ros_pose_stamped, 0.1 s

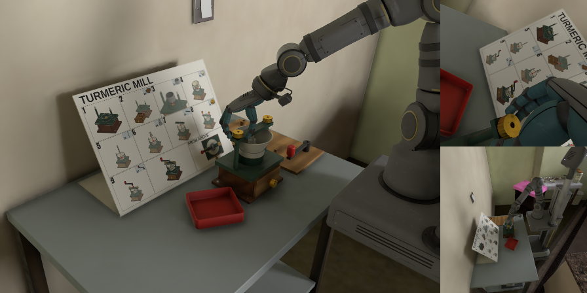R 428 208 176, -2 -1 -100, 81 58 -2, 32, tips 13 17 105, 18 61 105, 3 62 105. Base. Camera -87 907 640, 55 -67 -50, -76 -65 5
pose: {position: {x: 0.4279, y: 0.2075, z: 0.1757}, orientation: {x: -0.456, y: -0.890, z: 0.007, w: 0.005}}
gripper: {position: 0.0323}
thumb: {thumb_x: 0.0125, thumb_y: 0.0165, thumb_z: 0.1047}
index: {index_x: 0.0178, index_y: 0.0614, index_z: 0.1055}
middle: {middle_x: 0.0031, middle_y: 0.0615, middle_z: 0.1054}
base: {forward: 0.0000, left: 0.0000, turn_left: 0.000}

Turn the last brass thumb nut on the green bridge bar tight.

pose: {position: {x: 0.4297, y: 0.2069, z: 0.1788}, orientation: {x: -0.219, y: -0.976, z: 0.002, w: 0.002}}
gripper: {position: 0.0327}
thumb: {thumb_x: 0.0124, thumb_y: 0.0161, thumb_z: 0.1047}
index: {index_x: 0.0178, index_y: 0.0619, index_z: 0.1046}
middle: {middle_x: 0.0031, middle_y: 0.0617, middle_z: 0.1054}
